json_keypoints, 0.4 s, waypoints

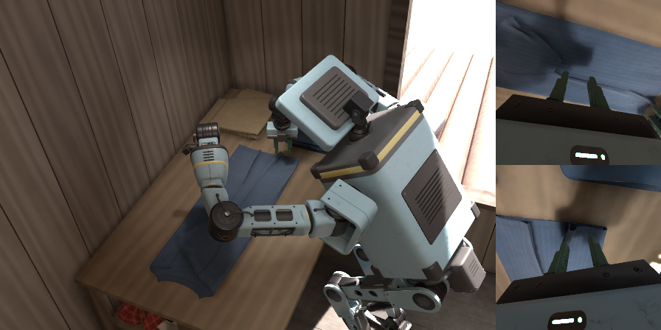R 483 -26 62, 1 0 -100, -85 -53 -1, 37. L 531 303 136, 0 1 -100, 21 -98 -1, 36. Base. Camera -450 1218 1402, 50 -55 -67, -79 -61 -8
{"right": {"points": [482.6, -26.0, 182.0, 507.5, -10.8, 62.2, 459.4, -40.8, 61.8]}, "left": {"points": [531.2, 301.5, 255.6, 536.8, 275.1, 135.4, 524.9, 330.1, 135.9]}, "base": [0.0, 0.0, 0.000]}

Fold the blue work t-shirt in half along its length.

{"right": {"points": [473.2, -22.0, 183.5, 489.3, 1.7, 63.6, 459.5, -46.5, 63.5]}, "left": {"points": [571.0, 195.1, 230.4, 577.7, 168.6, 110.2, 565.7, 223.7, 110.6]}, "base": [0.1, -0.1, 0.000]}
